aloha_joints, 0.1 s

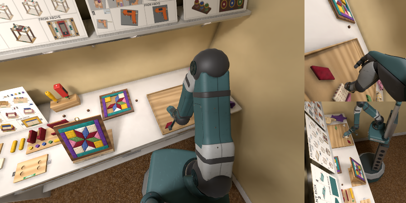R joints -15 42 142 -45 -30, 443 99 76, 21 -25 -95, 79 62 1, 35, tips 15 12 124, 15 81 125, 7 44 74. Torso joints 724. Base. Head 9 56. Camera 10 184 864, 55 9 -83, 15 -99 0
[-0.261, 0.739, 2.471, -0.790, -0.515, 0.37, 0.015, 0.012, 0.124, 0.015, 0.081, 0.125, 0.007, 0.044, 0.074, 0.724, 0.000, 0.000, 0.000, 0.154, 0.977]

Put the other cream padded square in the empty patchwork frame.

[-0.171, 0.784, 2.493, -0.880, -0.611, 0.36, 0.015, 0.013, 0.124, 0.015, 0.080, 0.126, 0.007, 0.044, 0.074, 0.724, 0.000, 0.000, 0.000, 0.155, 0.977]
